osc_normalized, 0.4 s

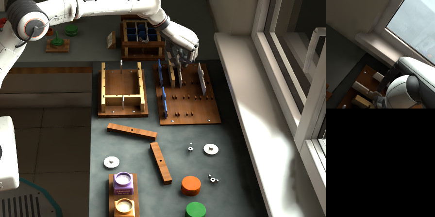R 815 182 58, 0 0 -100, 97 -22 0, 3, tips 21 49 177, 22 84 178, 9 62 106, -14 57 94, -30 55 85. Base. Camera 273 -1226 1131, 25 72 -65, 96 -28 5

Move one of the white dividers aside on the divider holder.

[0.001, -0.002, 0.002, 0.000, 0.000, 0.000, 1.00, 0.000, 0.039, -0.002, 0.008, -0.035, -0.001, 0.000, 0.000, 0.000, 0.000, 0.000, 0.000, 0.000, 0.000, 0.000, 0.000, 0.000, 0.000]
